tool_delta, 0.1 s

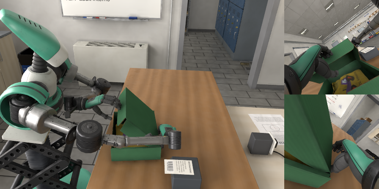R 94 746 875, -13 92 36, 2 -36 93, 64, tips 14 7 124, 21 86 126, 4 86 125, -12 87 122, -28 89 109. L -128 613 908, 81 57 -11, -57 82 5, 61, tips 14 -8 124, 21 -85 125, 4 -83 125, -12 -86 122, -28 -88 109. Base. Camera 1597, 0 49 87, 100 -1 0

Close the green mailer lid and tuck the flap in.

R500500501500500500499t503500500m500500500r500500500l500500500 L500501503499500500499t500500500i500500500m501501500r500500500 B500500500
